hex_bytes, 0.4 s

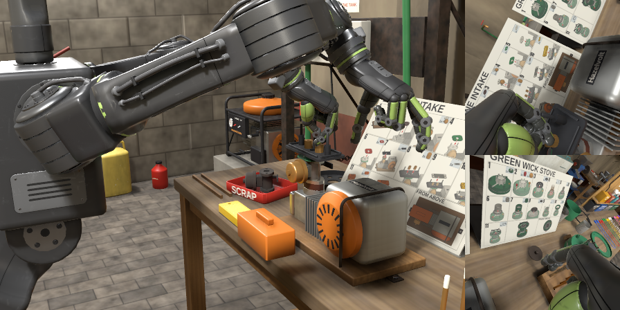R 256 212 865, 0 100 0, 85 0 -53, 96, tips 15 -9 124, 23 102 125, 6 103 125, -10 41 66, -21 39 60. L 174 263 1087, 3 97 23, -100 1 9, 0, tips 15 -57 116, 21 -42 120, 5 -43 118, -10 -43 56, -22 -42 51. Base. Camera 474, -1 26 97, 100 4 0

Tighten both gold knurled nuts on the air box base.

7FD7F57FA8008008000008008008008008008008008008008008008008008008007FD80B7FB800800800ECA7D295988283470A83B7FB71984E7F9822881804827873800800800
